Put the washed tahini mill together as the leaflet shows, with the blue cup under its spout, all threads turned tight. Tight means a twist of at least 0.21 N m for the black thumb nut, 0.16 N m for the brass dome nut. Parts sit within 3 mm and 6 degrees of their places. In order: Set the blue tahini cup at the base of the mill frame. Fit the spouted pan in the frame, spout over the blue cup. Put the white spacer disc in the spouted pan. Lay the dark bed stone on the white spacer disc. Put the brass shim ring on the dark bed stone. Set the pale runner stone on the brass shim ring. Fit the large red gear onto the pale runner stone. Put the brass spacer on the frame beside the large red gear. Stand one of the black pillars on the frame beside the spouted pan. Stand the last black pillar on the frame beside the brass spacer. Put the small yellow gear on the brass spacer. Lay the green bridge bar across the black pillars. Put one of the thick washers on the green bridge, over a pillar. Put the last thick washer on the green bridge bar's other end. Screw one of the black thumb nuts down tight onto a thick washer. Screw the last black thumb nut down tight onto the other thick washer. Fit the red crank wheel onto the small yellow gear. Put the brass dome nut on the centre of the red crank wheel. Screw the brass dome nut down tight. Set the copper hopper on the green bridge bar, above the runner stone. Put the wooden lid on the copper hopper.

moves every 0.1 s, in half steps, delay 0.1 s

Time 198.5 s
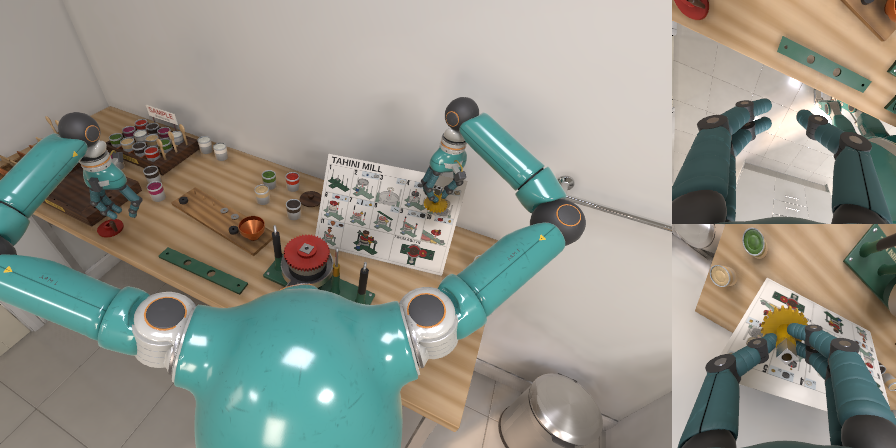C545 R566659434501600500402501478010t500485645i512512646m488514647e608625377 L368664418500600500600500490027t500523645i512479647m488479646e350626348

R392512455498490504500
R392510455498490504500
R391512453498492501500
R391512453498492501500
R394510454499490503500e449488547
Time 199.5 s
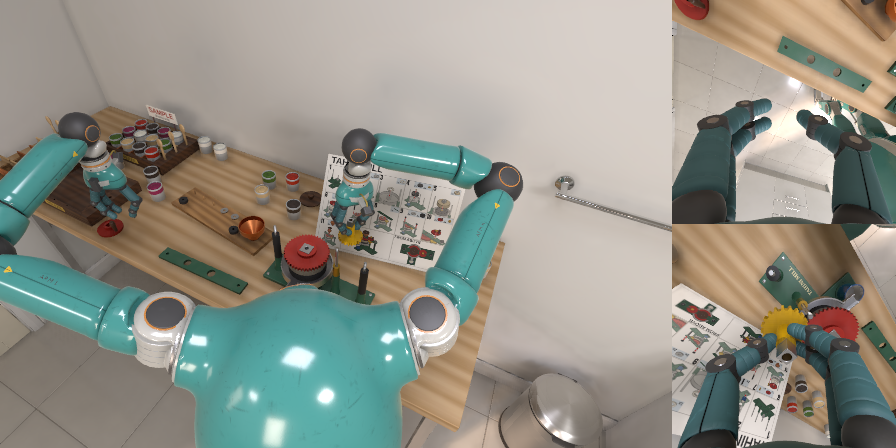C545 R509665409500600499407499462010t500485645i512512646m488514647e584619399 L368664418500600500600500490027t500523645i512479647m488479646e350626348

R462506483499496503500
R483502492499498503500
R496500498
hold
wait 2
R502500499
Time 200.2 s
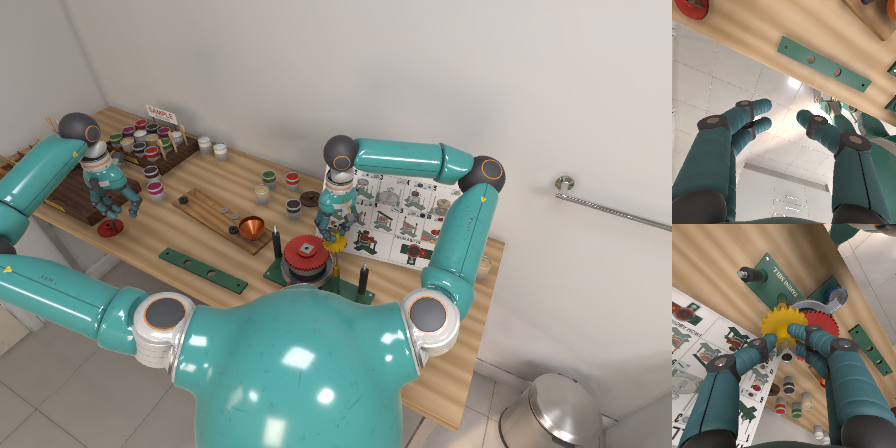C545 R501666405499600499408499461010t500485645i512512646m488514647e576618403 L368665418500600500600500490027t500523645i512479647m488479646e351626348

R505502497501498502500
R505504494504498502500
R507506493505498504500
R508504494
R505502497502498503500
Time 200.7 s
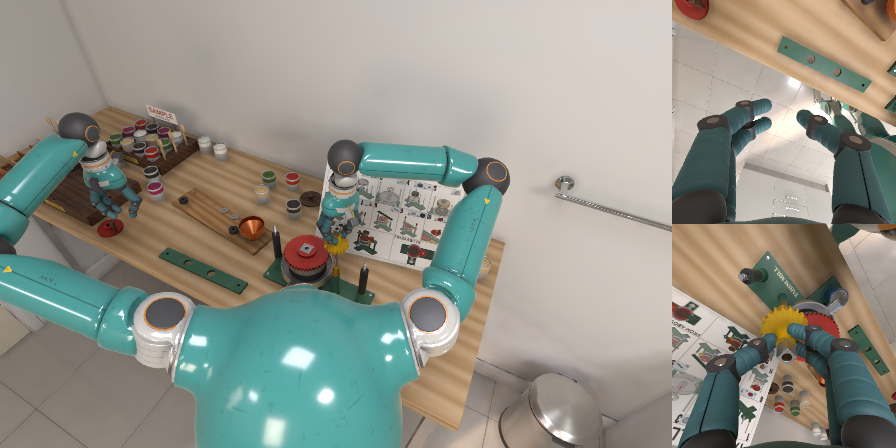C545 R503668404497600502409498459010t500485645i512512646m488514647e579619402 L368665418500600500600500490027t500523645i512479647m488479646e350626348

hold
R502500499
Rm500483492
R500500500
hold
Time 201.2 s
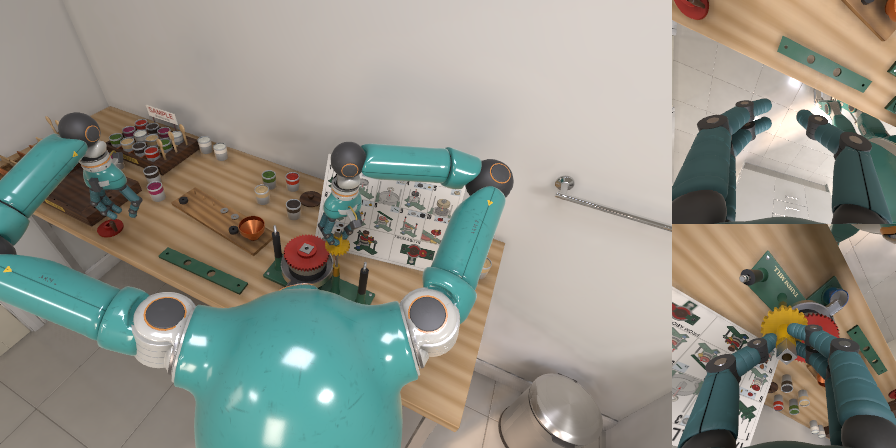C545 R503668404496600502409497458010t500485645i512512646m488514647e580619401 L368665418500600500600500490027t500523645i512479647m488479646e350626348

hold
R500500500
R500502500
R500506500
R500506500
R500506500
